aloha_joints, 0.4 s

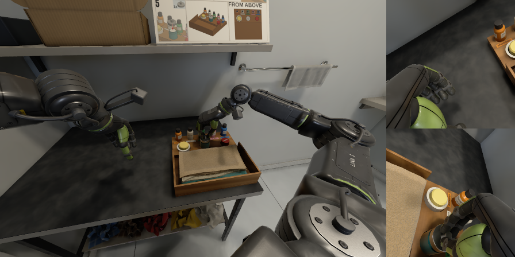R joints 83 83 -69 108 107 -66 -24, 435 -341 91, 5 0 -100, 67 74 4, 4, tips 16 39 124, 24 57 125, 6 58 125, -10 43 56, -22 41 51. L joints 130 15 -108 101 -79 62 -108, 439 -46 160, -16 -6 -99, -96 25 14, 46, tips 15 -16 124, 21 -77 125, 4 -78 125, -13 -78 122, -28 -80 109. Torso joints 239. Base. Head -33 35. Camera 95 -50 444, 68 -45 -58, -55 -84 0
[2.266, 0.268, -1.891, 1.760, -1.378, 1.077, -1.886, 0.48, 0.015, -0.016, 0.124, 0.021, -0.077, 0.125, 0.004, -0.078, 0.125, -0.013, -0.078, 0.122, -0.028, -0.080, 0.109, 1.443, 1.447, -1.211, 1.887, 1.863, -1.151, -0.425, 0.04, 0.016, 0.039, 0.124, 0.024, 0.057, 0.125, 0.006, 0.058, 0.125, -0.010, 0.043, 0.056, -0.022, 0.041, 0.051, 0.239, 0.000, 0.000, 0.000, -0.580, 0.618]

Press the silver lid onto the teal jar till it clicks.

[2.266, 0.268, -1.891, 1.760, -1.378, 1.077, -1.886, 0.48, 0.015, -0.016, 0.124, 0.021, -0.078, 0.125, 0.004, -0.078, 0.125, -0.013, -0.077, 0.122, -0.028, -0.079, 0.109, 1.435, 1.450, -1.215, 1.892, 1.860, -1.140, -0.428, 0.00, 0.017, 0.056, 0.117, 0.022, 0.047, 0.121, 0.006, 0.049, 0.121, -0.010, 0.043, 0.056, -0.021, 0.041, 0.052, 0.239, 0.000, 0.000, 0.000, -0.578, 0.618]
